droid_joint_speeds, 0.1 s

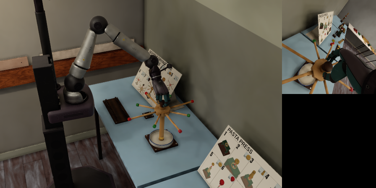R joints -15 30 -35 100 -26 42 85, 522 -198 1055, 0 0 -100, 16 -99 0, 43, tips 15 17 124, 24 76 125, 7 76 125, -10 41 65, -22 40 58. Torso joints 740. Base. Camera -45 -1614 2115, 25 80 -55, 95 -30 0

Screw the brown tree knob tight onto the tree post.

[0.82, -0.31, 0.70, 0.22, 0.20, -0.69, -1.54, 0.55, 0.000, 0.000, 0.000, 0.000, 0.000, 0.000, 0.000, 0.000, 0.000, 0.000, -0.014, -0.002, 0.000, 0.000, 0.000, 0.000, 0.000, 0.000, 0.00]
